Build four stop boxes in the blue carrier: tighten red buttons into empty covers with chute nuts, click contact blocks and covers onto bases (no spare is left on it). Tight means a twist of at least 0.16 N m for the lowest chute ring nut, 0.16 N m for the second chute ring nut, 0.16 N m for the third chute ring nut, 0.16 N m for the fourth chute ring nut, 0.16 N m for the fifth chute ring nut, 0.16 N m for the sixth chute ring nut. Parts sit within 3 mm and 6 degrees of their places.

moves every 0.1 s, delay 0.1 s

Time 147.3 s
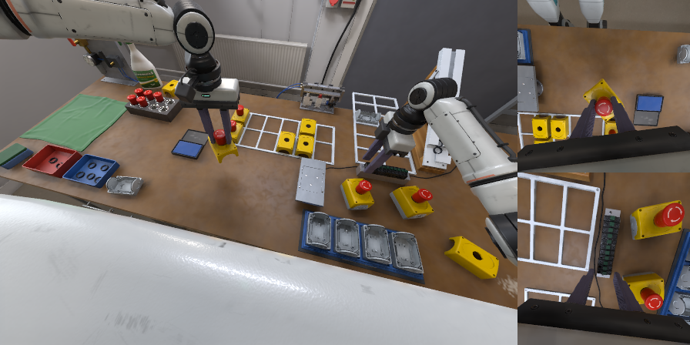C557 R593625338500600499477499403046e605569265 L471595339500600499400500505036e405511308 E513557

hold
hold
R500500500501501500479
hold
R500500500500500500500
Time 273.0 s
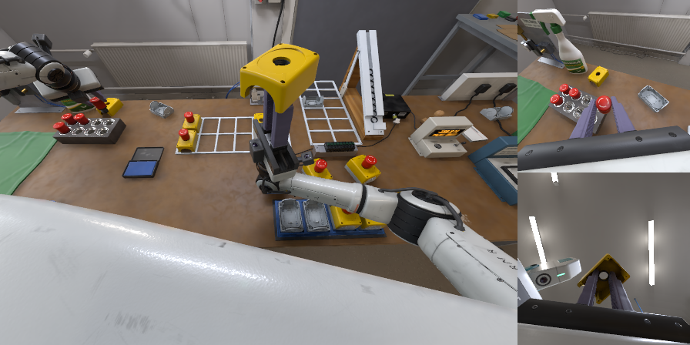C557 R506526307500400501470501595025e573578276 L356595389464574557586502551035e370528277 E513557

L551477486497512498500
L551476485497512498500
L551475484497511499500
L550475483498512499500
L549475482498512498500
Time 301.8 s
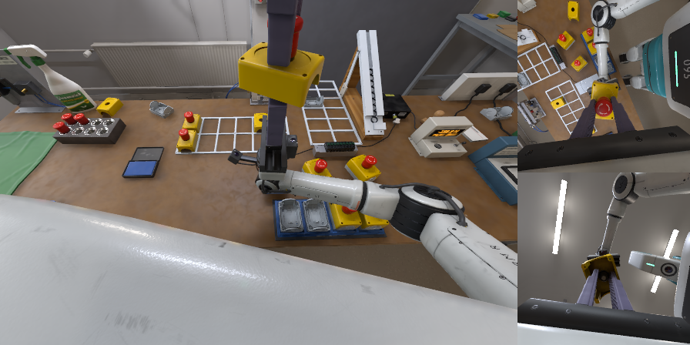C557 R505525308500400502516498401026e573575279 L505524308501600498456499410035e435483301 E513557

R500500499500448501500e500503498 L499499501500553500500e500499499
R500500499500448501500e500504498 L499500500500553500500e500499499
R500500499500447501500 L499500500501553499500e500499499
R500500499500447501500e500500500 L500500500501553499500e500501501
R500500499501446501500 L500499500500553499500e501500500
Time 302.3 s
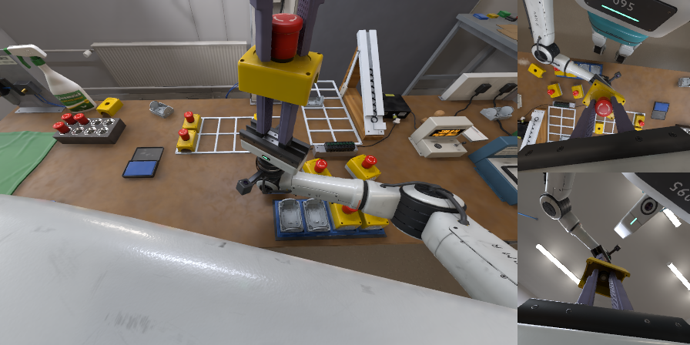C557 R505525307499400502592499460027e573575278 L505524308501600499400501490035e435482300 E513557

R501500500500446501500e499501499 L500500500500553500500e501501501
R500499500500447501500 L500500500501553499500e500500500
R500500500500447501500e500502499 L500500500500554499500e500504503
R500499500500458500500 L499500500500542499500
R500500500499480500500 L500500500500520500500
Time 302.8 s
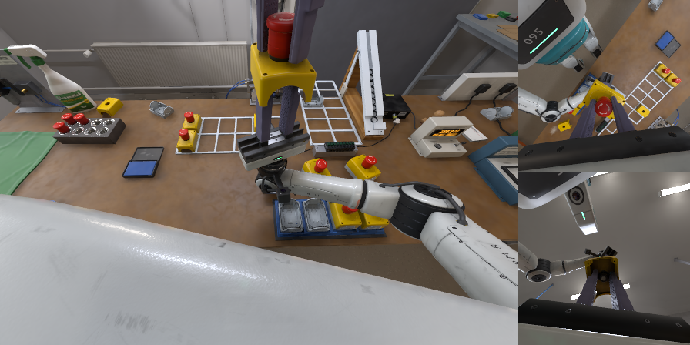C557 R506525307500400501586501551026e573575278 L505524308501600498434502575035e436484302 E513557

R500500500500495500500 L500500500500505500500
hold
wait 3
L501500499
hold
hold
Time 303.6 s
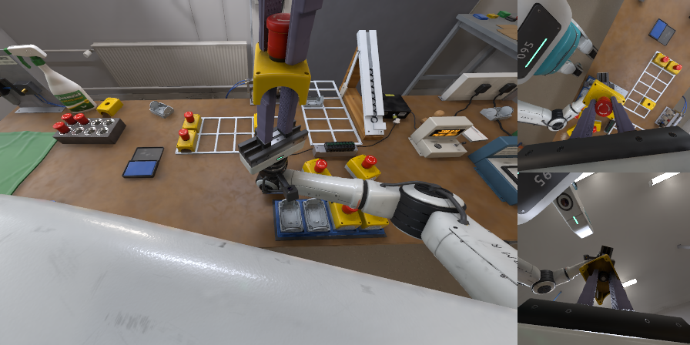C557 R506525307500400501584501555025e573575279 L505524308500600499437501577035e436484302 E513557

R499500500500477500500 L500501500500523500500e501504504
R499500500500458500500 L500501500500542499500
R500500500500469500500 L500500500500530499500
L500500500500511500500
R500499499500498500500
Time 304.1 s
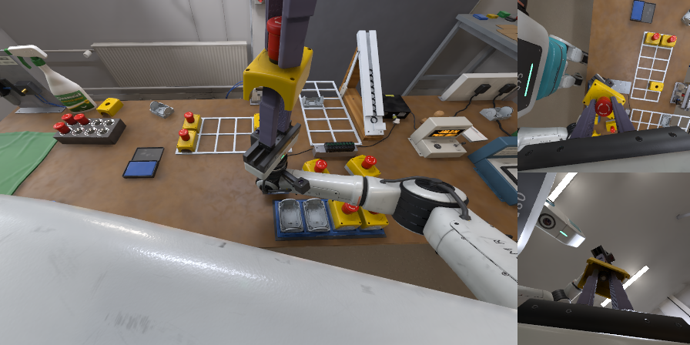C557 R506526307500400501555501583025e573572280 L505524308501600499472502596035e437488304 E513557

hold
hold
R499500500500500500510
R500500500500500500506
hold
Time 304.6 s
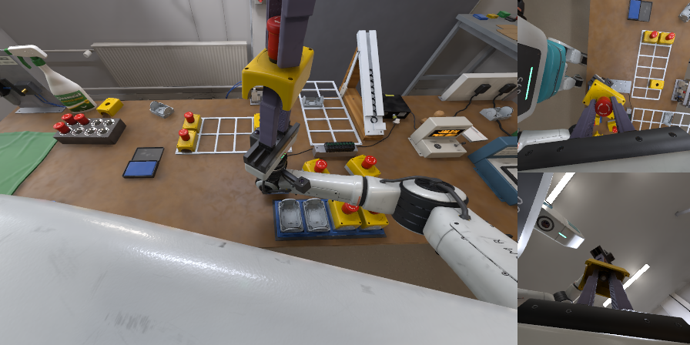C557 R506526307500400502555501583025e573573280 L505524308500600498473502596035e437488304 E513557

hold
hold
hold
hold
hold
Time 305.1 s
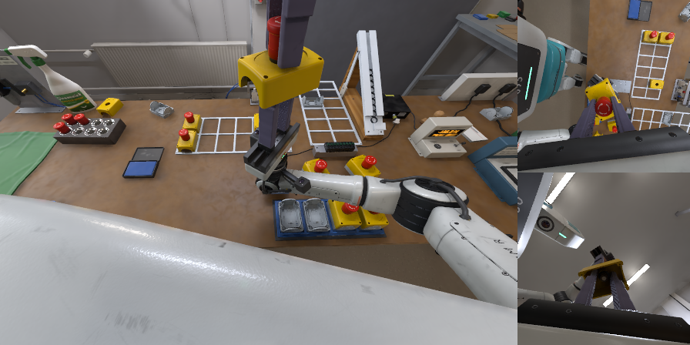C557 R506526307500400501555501584031e573572280 L505524308500600499473501596035e437488304 E513557

hold
L500489500500494500500
L500479500500488500500e504487490
L498475500500486500500e503485487
L493478502500486500500e498486488
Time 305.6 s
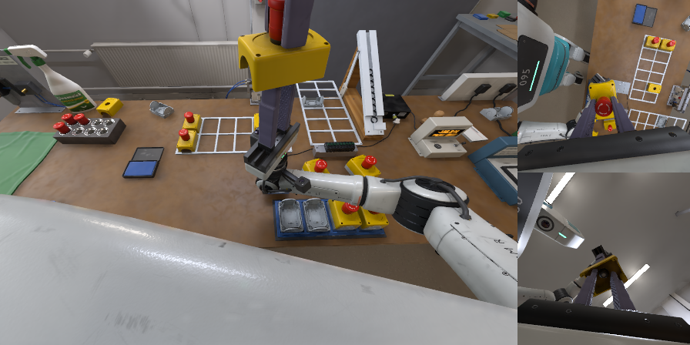C557 R506525307500400501555501584031e573572280 L505517308501600498459502591035e438483301 E513557

L477487506500485500500e481491491
R499500500 L460495509500483501500e464496493
L450499511500482501500e456500492
R501499503499501500515 L448501511500481500500e454501489
R510496518494507501500 L450509511500481501500e455507490
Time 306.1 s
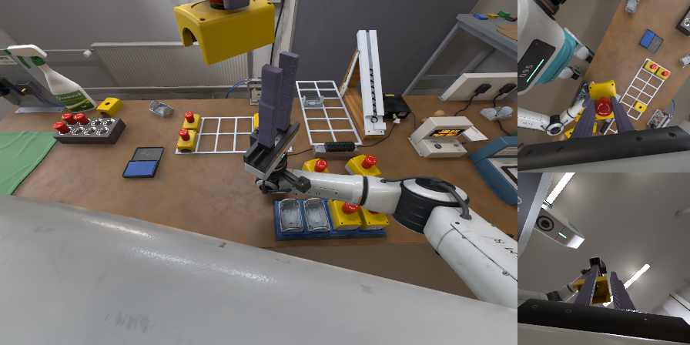C557 R506525308500400502555502583031e573572280 L484514312501600499432502573035e419481296 E513557

R518493535488513502500 L454518510500482501500e458513493
R524493548483518503500 L465532509500484501500e463519497
R527493554480521503500 L475544508499486501500e469522499
R529494556478521502500 L480550507499487501500e473523500
R531497556477521500500 L483550506500487500500e475523499
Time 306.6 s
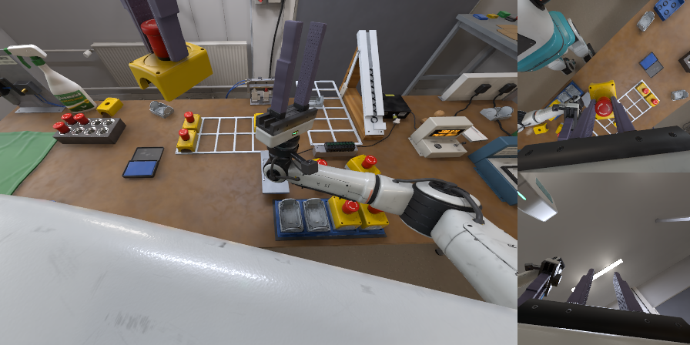C557 R519521334510406532579527555046e578573278 L465533317500600498413501549035e399492294 E513557

R530502556476522498500 L486551504501487500500e478523499
R530507556475521497500 L489552504500487500500e483522500
R530511554474520495500 L493553504500486500500e487520501
R529515552472519494500 L497553503500486500500e491518502
R528519549472517492500 L502553501501486500500
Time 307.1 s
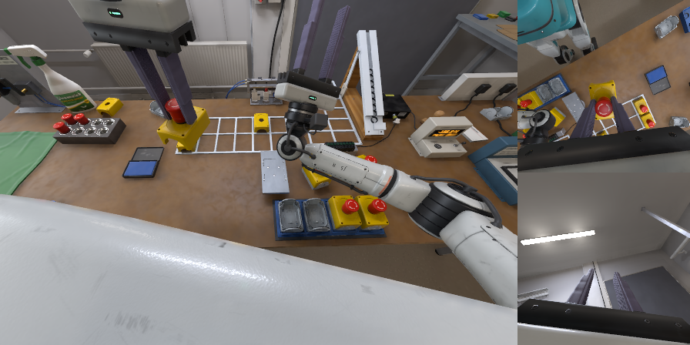C557 R535525364524428566594535504046e582572278 L460563319500600499403501524035e390504294 E513557

R526523546471516490500 L506552500501486500500
R525527543471514489500 L510552500500486500500
R524529539471512488500e506490503 L511550500500487500500e510512513
R523532534470511487500e507487504 L511543499501489500500e510508512
R521534530469509487500e506487504 L509532499501492500500
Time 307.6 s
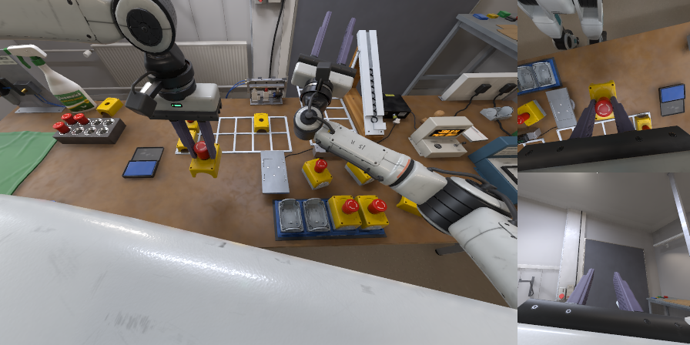C557 R549541387532465588594504467046e584568279 L465591319500600499400500499035e394511300 E513557

R519537526469506487500e506488504 L505517499500496500500
R517539522470504486500e506487504
R515539517470502485500e506485504
R514540512469500486500e506484504
R513541508469497486500e506484504
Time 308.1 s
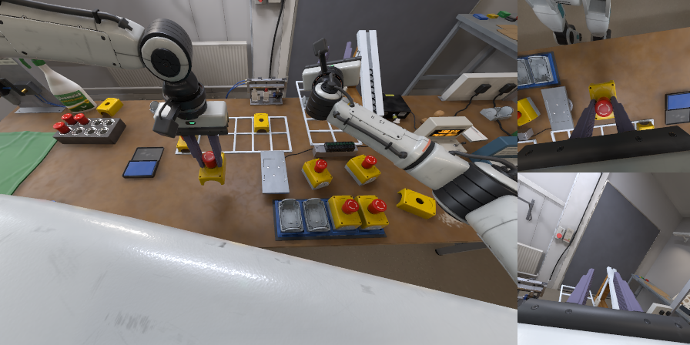C557 R558562398535509593587459471046e587561281 L466596319500600499400500495035e395513302 E513557

R511541504470495486500e505484504
R510541499470493487500
R507540495470491487500
R506539491470489488500
R504538488471488489500
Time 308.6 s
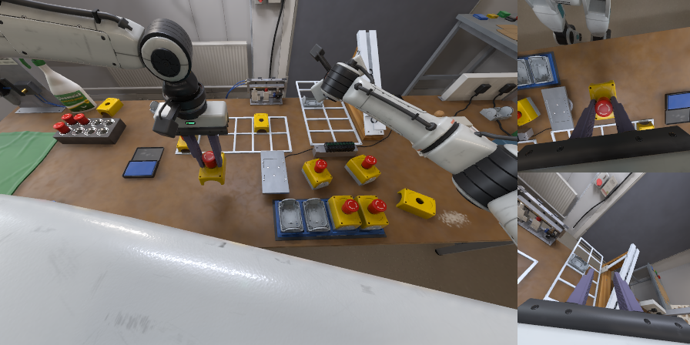C557 R563585397530551581573433515046e589553283 L466596319500600499400500496035e395513302 E513557

R503535484471486490500
R502533480471484491500
R501529477473482493500
R499527474473481495500
R499523472474479496500
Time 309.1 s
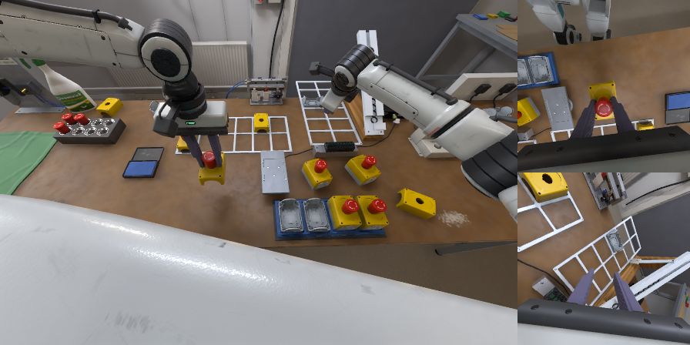C557 R565602386519583552549446569046e588548285 L466596319500600499400500496035e395513302 E513557

R497520470474478497500
R498516468475478499500
R497512466476477501500
R497509465477476503500
R496507467478477504500
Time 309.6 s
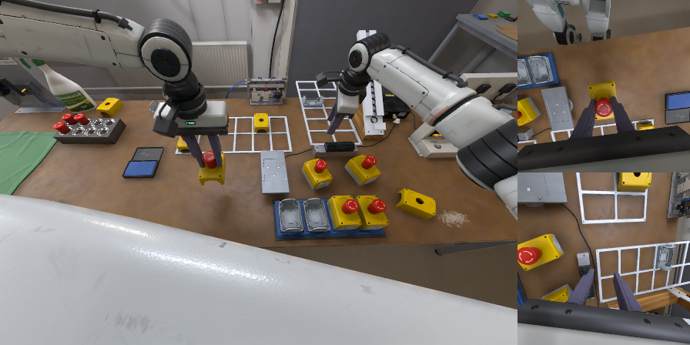C557 R563610368505599514510486599046e584546287 L466596319500600499400500496035e395513302 E513557

R497514476485484503500
R499522487492492502500
R501517495
R500505499499499500500
hold
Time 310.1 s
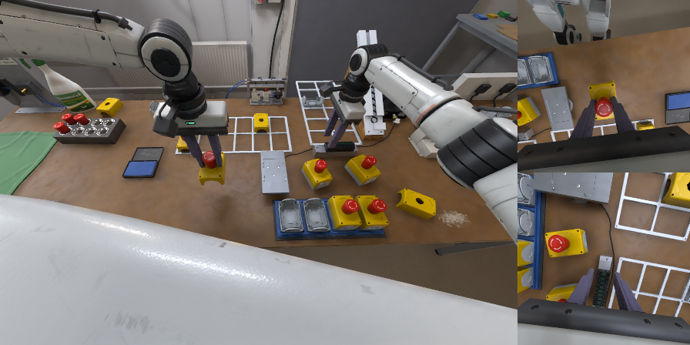C557 R562617360500600498493502600046e579547288 L466596319500600499400500496035e395513302 E513557

L500500500
hold
R499504500501501500500
R498508500502502500500
R499514500
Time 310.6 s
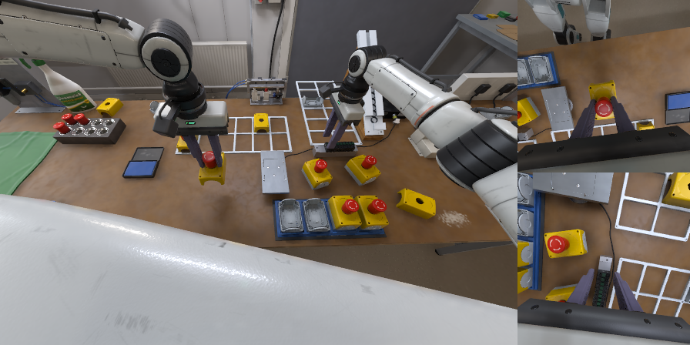C557 R562619360500600500495500600046e580549288 L466596319500600499400500496035e395513302 E513557

R500517500
R500514500
R500510500
hold
hold
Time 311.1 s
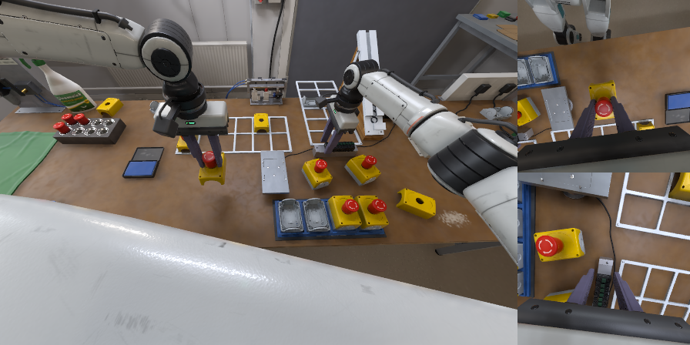C557 R562626360500600500495500600046e579552288 L466596319500600499400500496035e395513302 E513557

R500500500501500500479
R500500500
hold
hold
hold
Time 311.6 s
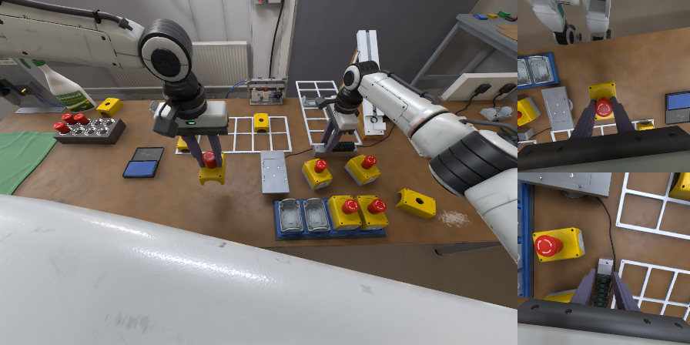C557 R562626360500600501495499600035e580552287 L466596319500600499400500496035e395513302 E513557

hold
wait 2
R500489500e502491503
R500478500
R500473499
R498475495
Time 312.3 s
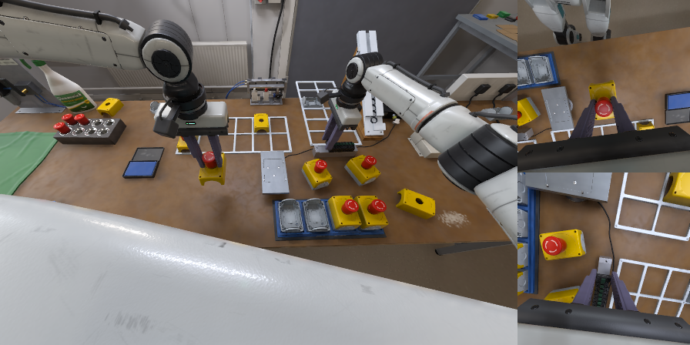C557 R562618360500600501495499600035e582548287 L466596319500600499400500496035e395513302 E513557

R494478484499500500500
R491481470
R487484458
R484487449
R483491446498501500500e527502483
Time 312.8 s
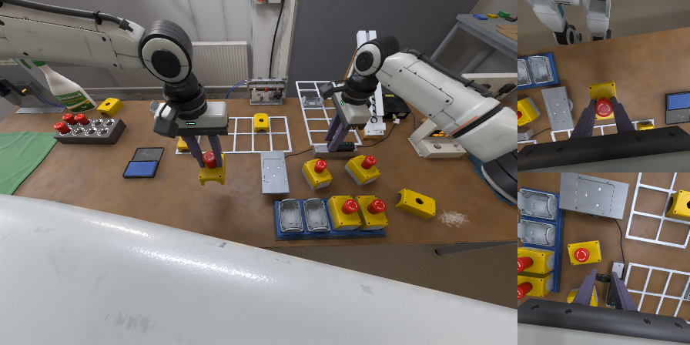C557 R556608343501600502495498600035e598549280 L466596319500600499400500496035e395513302 E513557

R483494446
R483500445
R483505445497500501500
R483509446
R483513448498501500500
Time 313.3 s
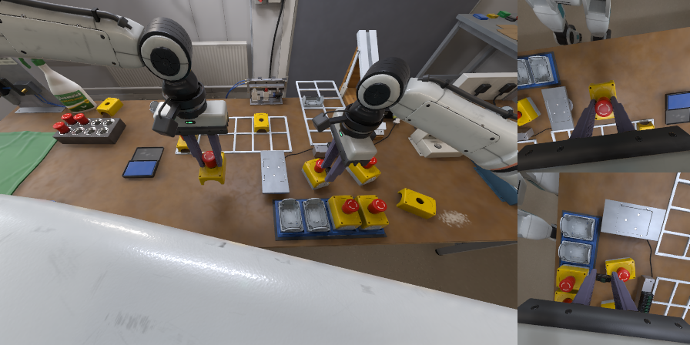C557 R547607313500600500496500600035e608552271 L466595319500600499400500496035e395513302 E513557

R484518451
R487522458
R492525474
R497525489
R499516497499500501500
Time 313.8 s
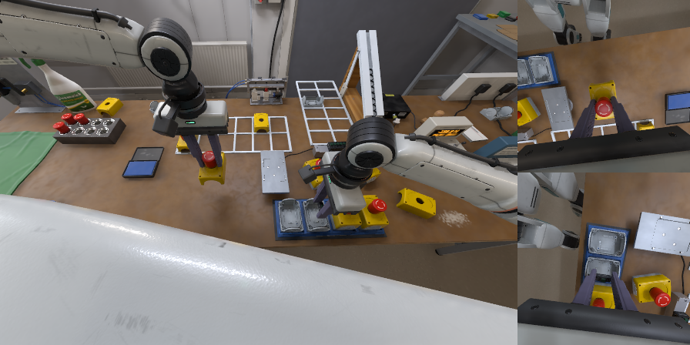C557 R541619295501600499497501600035e609560266 L466595319500600499400500496035e395513302 E513557

hold
hold
hold
R499507500501500500500
R498514500502500500500
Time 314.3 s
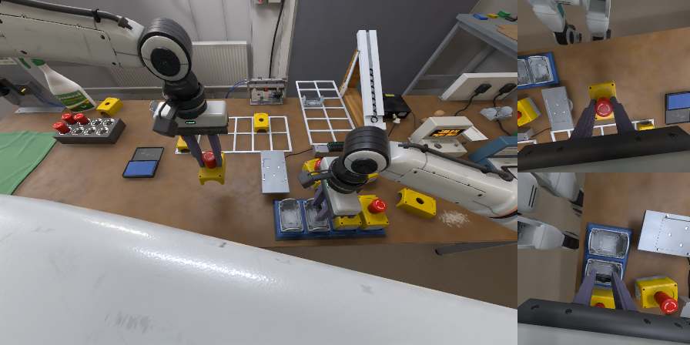C557 R541622295500600499497501600035e610561265 L466595319500600499400500496035e395513302 E513557

R499514500
R499511500
R500509500
R500508500
R500505500
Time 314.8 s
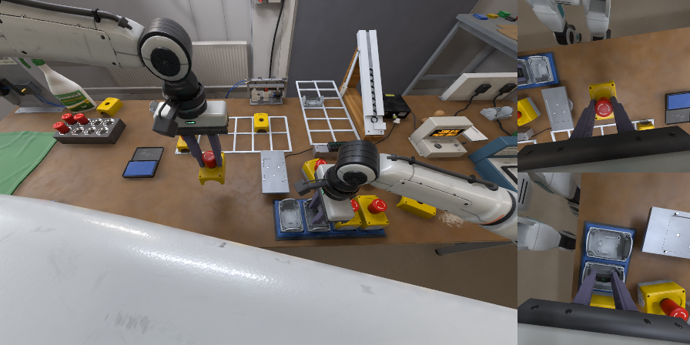C557 R541628295500600500497500600035e609564264 L466595319500600499400500496035e395513302 E513557

hold
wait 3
R500503500
R500505500
R500507500
R500510499
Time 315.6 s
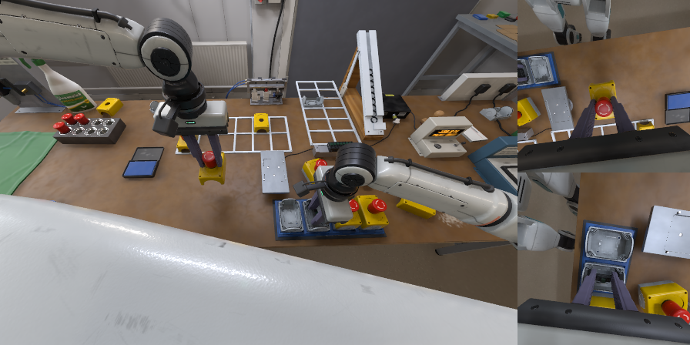C557 R541629295500600501497499600035e609564264 L466595319500600499400500496035e395513302 E513557

hold
hold
R500505500
R500500500
R500497500
R500496500
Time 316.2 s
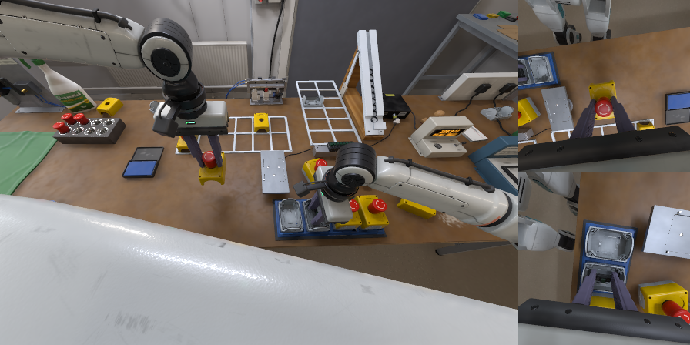C557 R541629295500600500497500600035e609564263 L466595319500600499400500496035e395513302 E513557

R500496500
hold
hold
hold
R500503500
R500505500500500500510
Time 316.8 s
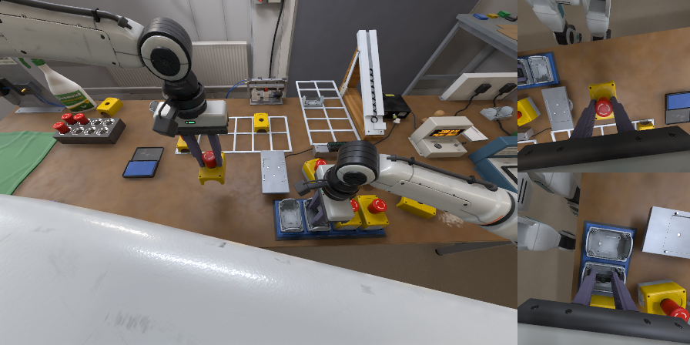C557 R541628295500600500497500600035e609564264 L466595319500600499400500496035e395513302 E513557

R500503500500500500508
hold
hold
hold
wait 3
R500490500
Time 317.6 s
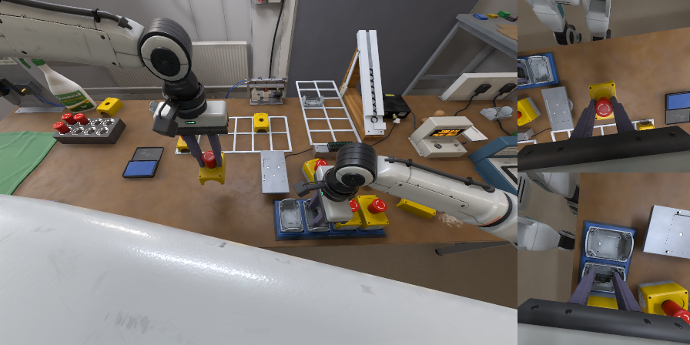C557 R541629295500600500497500600043e609564264 L466595319500600499400500496035e395513302 E513557

R500479500 L502500500
R501475500 L515502497
R504475500 L530504493
R512473501e509482499 L541505490e537495519
R520470502 L547506488e544496520
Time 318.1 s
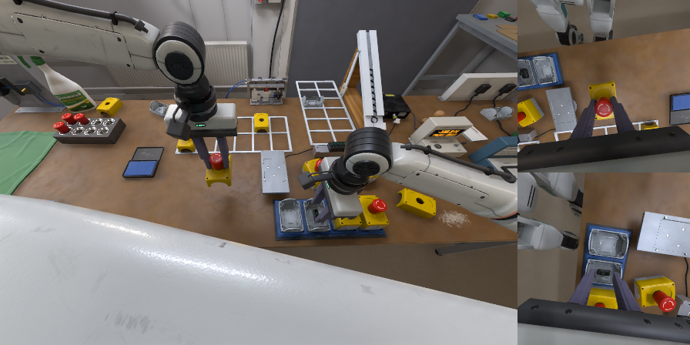C557 R542617295500600501497499600043e612558265 L475597317499600499400499496035e406511308 E513557

R532469503 L549507486e547496517
R541472504 L548507485
R547476503 L548506484
R550479502 L548505483
R551481501 L547506481e549501503
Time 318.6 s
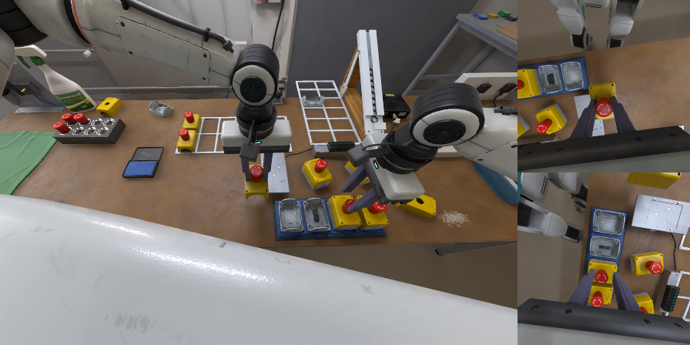C557 R563602297500600501497499600043e624547251 L502600309499600499400499495035e434512316 E513557

R550482501 L547506480
R550486500 L546506479
R550491499 L545506478
R542500498 L545506477e546506490
R531508498 L543506477500501499500e544505487
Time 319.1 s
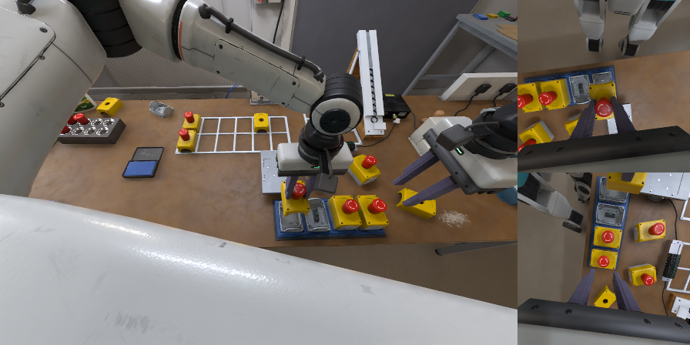C557 R591594297500600500497500600043e632541234 L528604297499600499400499495035e462515313 E513557

R517508499 L535505480
L526503485
L514502492
hold
L500500500
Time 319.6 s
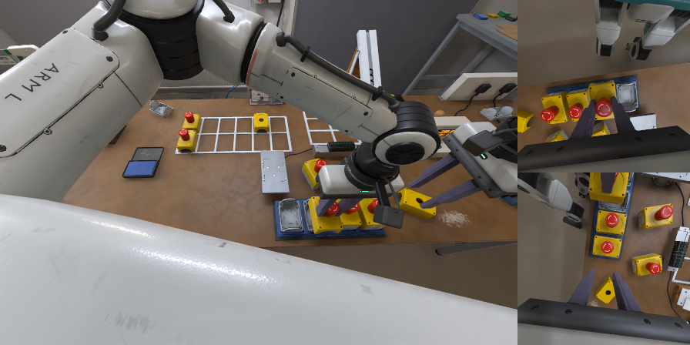C557 R597597296500600500497500600043e632541231 L543606289500600499400500496035e474517309 E513557

hold
L500500502
L500503510501500500500
L499507517
L499514513
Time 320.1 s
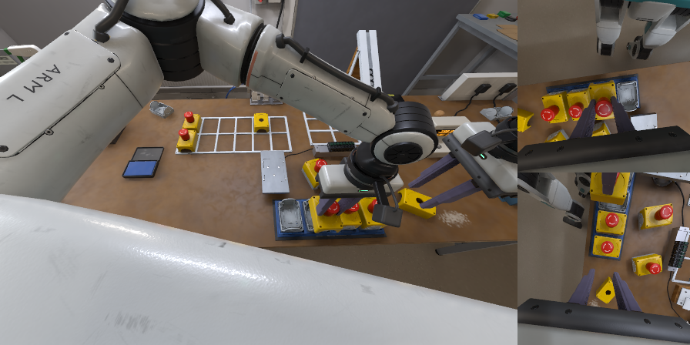C557 R597597296500600500497500600043e632541231 L543607292500600500400500496035e473519310 E513557

L500519506
L501519502e502507500
L500516501
R500500500 L500513500
L500510500
